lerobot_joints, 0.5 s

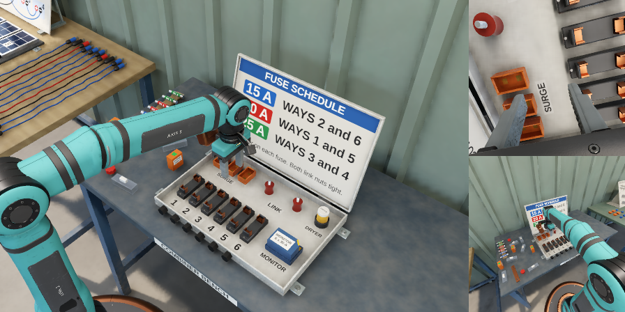R joints 29 -6 108 0 78 -99, 526 -262 84, -1 0 -100, -94 35 0, 50. Camera -330 -598 1032, 67 26 -70, 35 -94 -1
{"j1.pos": 29.2, "j2.pos": -5.7, "j3.pos": 107.6, "j4.pos": -0.4, "j5.pos": 78.1, "j6.pos": -98.6, "grip.pos": 46}

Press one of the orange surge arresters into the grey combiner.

{"j1.pos": 13.7, "j2.pos": -8.9, "j3.pos": 110.6, "j4.pos": 0.1, "j5.pos": 78.3, "j6.pos": -82.9, "grip.pos": 46}
